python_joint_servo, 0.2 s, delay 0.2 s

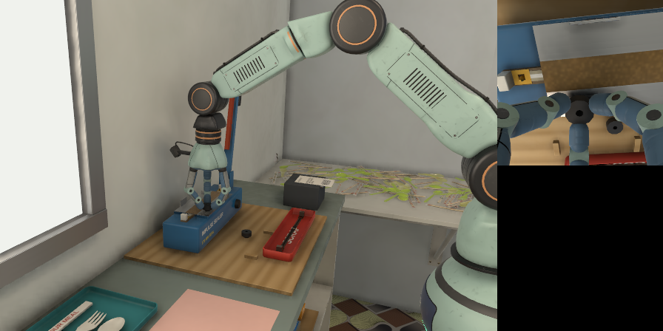R joints 0 34 80 -1 57 124, 567 0 107, 2 -1 -100, -55 -83 0, 20, tips 0 -18 146, 15 9 146, -17 9 146. Torso joints 264. Base. Camera 171 836 456, 32 -91 -27, -94 -34 3
arm.servo_j([-0.004, 0.586, 1.400, -0.010, 0.991, 2.165])
arm.gripper.move(0.020)
arm.move_thumb(0.000, -0.018, 0.146)
arm.move_index(0.015, 0.009, 0.146)
arm.move_middle(-0.017, 0.009, 0.146)
torso.move(0.264)
base.move(0.000, 0.000, 0.000)

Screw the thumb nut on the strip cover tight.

arm.servo_j([-0.008, 0.588, 1.397, -0.019, 0.994, 1.314])
arm.gripper.move(0.026)
arm.move_thumb(0.000, -0.021, 0.146)
arm.move_index(0.018, 0.010, 0.146)
arm.move_middle(-0.019, 0.011, 0.146)
